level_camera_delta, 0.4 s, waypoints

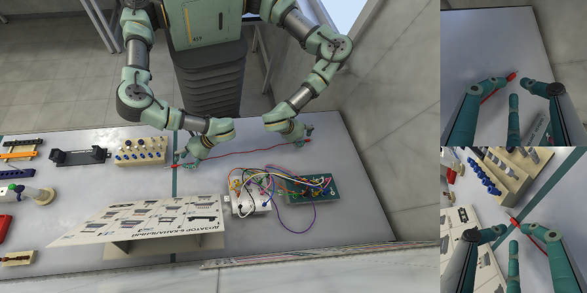R -156 726 309, -69 70 -16, 68 71 16, 28, tips 0 -22 146, 19 11 147, -19 11 147. L 349 725 414, 69 71 14, 69 -71 14, 27, tips 0 21 146, 19 -11 147, -19 -11 146. Base. Camera 777, 0 89 45, 100 0 0

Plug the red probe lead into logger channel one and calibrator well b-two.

R464535492501495499501t500500500i500500500m500501500 L531535505500510500501t500500500i500500500m499500500 B500500500
